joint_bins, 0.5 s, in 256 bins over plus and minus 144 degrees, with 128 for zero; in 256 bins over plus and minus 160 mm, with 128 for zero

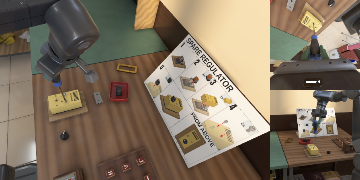R joints 65 24 68 29 99 -110, 296 -378 978, 35 39 -85, -74 68 0, 33. Torso joints 274. Camera -70 -470 1363, 52 -27 -81, -30 -95 12

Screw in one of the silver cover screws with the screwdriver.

128 128 129 128 127 127 73 128
